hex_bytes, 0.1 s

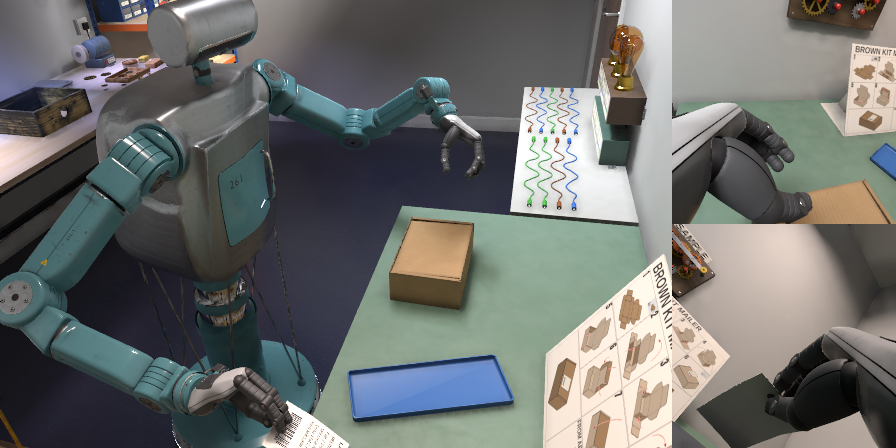R -132 655 532, 78 42 -46, 39 -91 -16, 0, tips 16 42 124, 21 53 124, 4 51 125. L 236 592 1159, -30 66 -69, -95 -14 28, 36, tips 15 -21 124, 21 -72 126, 4 -72 125. Base. Camera 1582, -4 52 85, 100 8 0

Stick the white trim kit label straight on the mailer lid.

800800800800800800FFF800800800800800800800800800800800800800800800A16800800800800800800800800800800800800
